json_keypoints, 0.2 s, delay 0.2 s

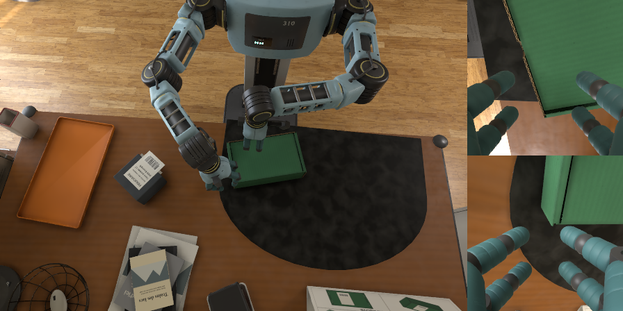R 592 -120 131, 4 26 -96, -35 91 23, 26, tips 19 -21 131, 19 21 131, -19 21 132, -19 -21 131. L 452 -45 152, -6 -1 -100, 100 -4 -6, 52, tips 19 34 131, 19 -34 131, -19 -33 131, -19 34 131. Base. Camera 817 -61 980, -34 -5 -94, -9 100 -2
{"right": {"points": [586.4, -151.5, 247.0, 599.9, -140.9, 126.1, 583.6, -99.4, 136.6], "thumb": [18.6, -21.0, 130.9], "index": [18.6, 21.0, 131.4], "middle": [-18.6, 20.8, 131.5], "ring": [-18.6, -20.8, 131.2]}, "left": {"points": [458.9, -44.0, 272.2, 488.1, -46.2, 150.5, 416.5, -43.6, 154.4], "thumb": [18.9, 34.2, 131.3], "index": [18.6, -33.8, 131.0], "middle": [-18.6, -33.4, 130.9], "ring": [-18.6, 33.7, 131.4]}, "base": [0.0, 0.0, 0.000]}

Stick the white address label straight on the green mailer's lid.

{"right": {"points": [512.8, -180.5, 267.2, 566.1, -207.6, 160.7, 543.6, -169.6, 149.5], "thumb": [18.6, -21.1, 130.9], "index": [18.6, 21.1, 131.3], "middle": [-18.6, 20.4, 131.5], "ring": [-18.6, -20.4, 131.1]}, "left": {"points": [459.8, 6.8, 286.8, 487.4, -9.1, 165.7, 423.2, 23.0, 168.1], "thumb": [19.2, 34.3, 131.5], "index": [18.6, -34.3, 131.0], "middle": [-18.6, -33.0, 131.0], "ring": [-18.6, 34.2, 131.4]}}
